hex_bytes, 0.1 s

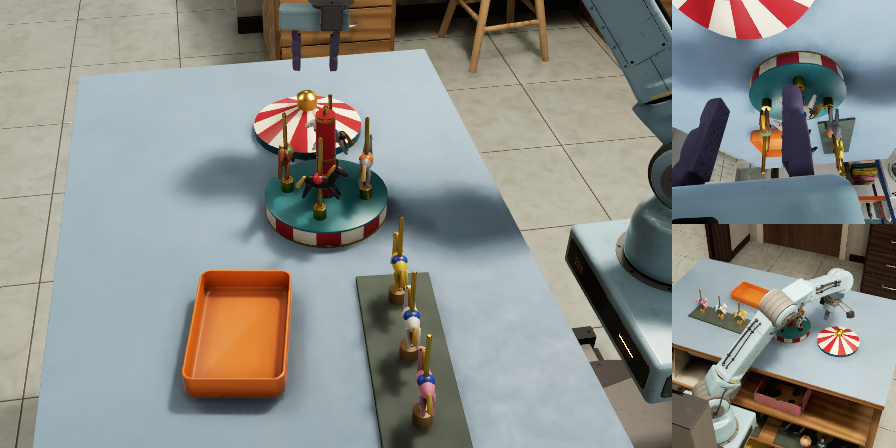R -10 649 1216, -3 98 -20, 100 4 4, 44. Camera 1622, 0 62 78, 100 0 0

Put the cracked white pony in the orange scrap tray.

6DD8327CE817717886B07
